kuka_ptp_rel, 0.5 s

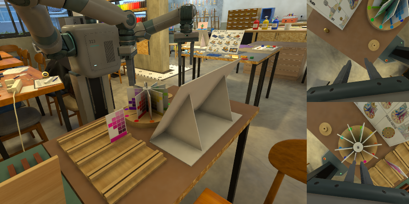R joints 124 24 -114 121 -67 69 47, 474 -74 174, 0 0 -100, 62 -78 1, 18. L joints 121 56 -110 119 -73 87 14, 502 305 190, 0 0 -100, -72 -70 0, 52. Torso joints 617. Base. Camera 1090 -546 431, -65 63 -43, 71 70 -6

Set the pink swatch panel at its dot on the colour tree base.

R: PTP_REL {A1 -3.78, A2 12.51, A3 0.08, A4 -7.80, A5 -3.37, A6 8.12, A7 -45.32}
R: GRIP(20.8)
L: PTP_REL {A1 -0.02, A2 0.10, A3 -0.02, A4 0.06, A5 -0.06, A6 -0.03, A7 -0.03}
